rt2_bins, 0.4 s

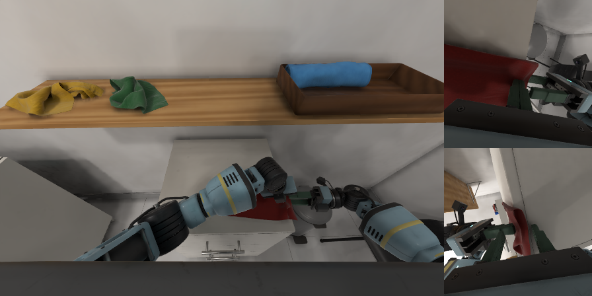R 419 -267 757, 8 97 -24, 1 -24 -97, 56. L 422 -231 767, 3 -45 -89, -5 -89 45, 0. Base. Head 0 49. Camera 186 0 1323, 66 0 -75, 0 -100 0

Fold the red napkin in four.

0 128 129 128 130 128 128 139 128 128 128 128 128 128 244 128 128 128 128 128
